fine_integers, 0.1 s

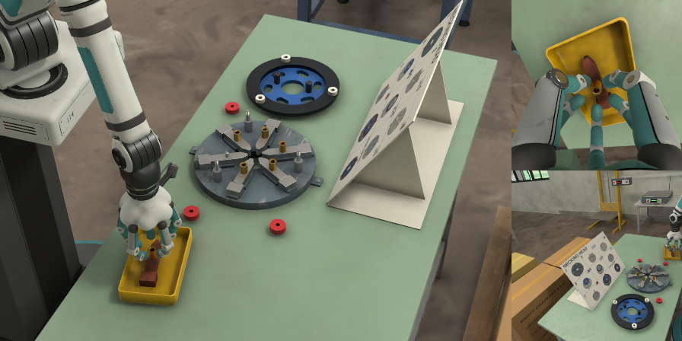R 389 -193 860, 0 0 -100, 45 -89 0, 37, tips 0 -27 147, 25 -8 147, 15 21 147, -16 22 146, -26 -8 147. Base. Camera 963 -1196 2108, -24 69 -68, 95 31 -2
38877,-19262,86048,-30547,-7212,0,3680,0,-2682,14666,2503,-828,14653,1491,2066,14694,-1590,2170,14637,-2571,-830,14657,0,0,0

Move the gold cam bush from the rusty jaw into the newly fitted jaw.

38841,-19283,84191,-30572,-7193,-8,3114,0,-2423,14589,2234,-705,14575,1305,1761,14609,-1395,1965,14559,-2301,-755,14578,-10,4,0
